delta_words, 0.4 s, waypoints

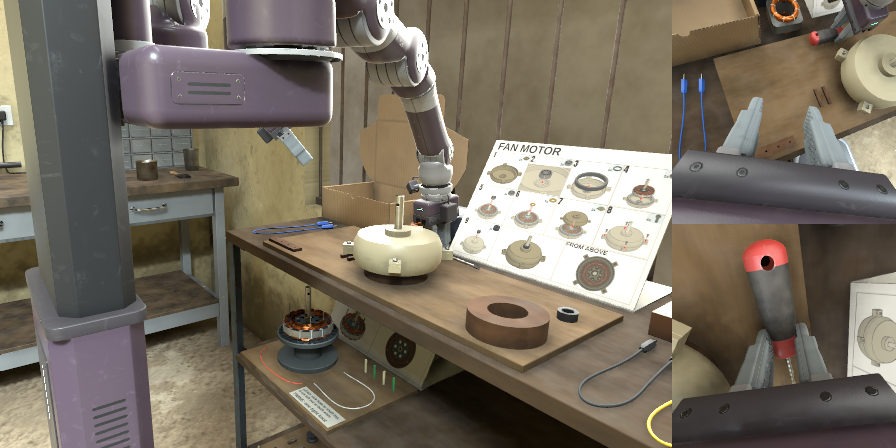R 231 321 1063, 10 99 7, 80 -12 58, 27. L -72 128 1160, 63 77 8, 13 0 -99, 46. Base. Camera 352, 0 24 97, 100 -1 0

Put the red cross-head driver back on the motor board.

R near 1 tipaway 0 open 15 L near 1 B500500500
